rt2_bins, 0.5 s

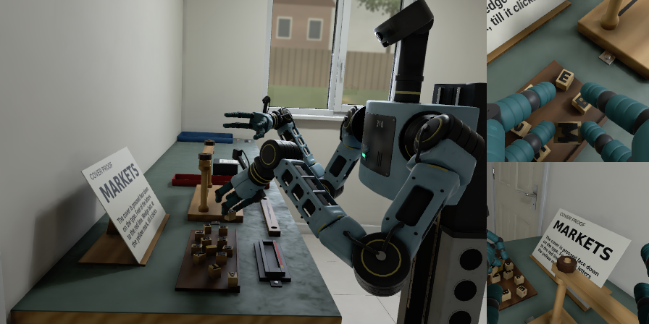R 453 -280 283, 67 74 -7, 74 -65 19, 112, tips 19 -66 131, 19 66 131, -19 66 131, -19 -66 131. L 490 14 110, 49 -53 -69, -73 -68 0, 19, tips 19 17 131, 19 -17 131, -19 -19 131, -19 19 131. Base. Camera 496 932 403, -4 -98 -19, -100 3 5

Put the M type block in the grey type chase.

0 128 128 128 128 128 128 0 128 128 128 128 128 128 128 128 128 128 128 128 118 133 136 128 129 201 213 128 128 128 128 128 128 128 128 128 128 127 128 128 128 128
